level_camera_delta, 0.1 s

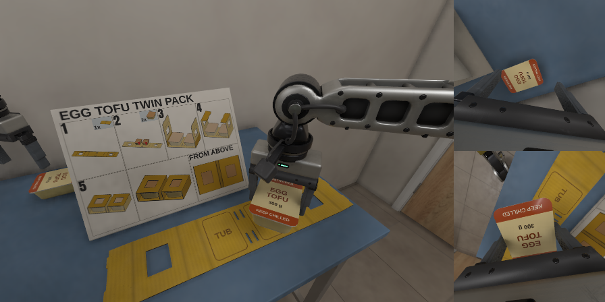R 101 298 268, 0 100 -1, -92 0 39, 88. L -517 288 390, 0 100 0, -99 0 17, 110. Base. Camera 417, 0 55 83, 100 0 0

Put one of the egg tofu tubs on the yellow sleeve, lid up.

R499506514501475500490 L504504509500525500500 B500500500
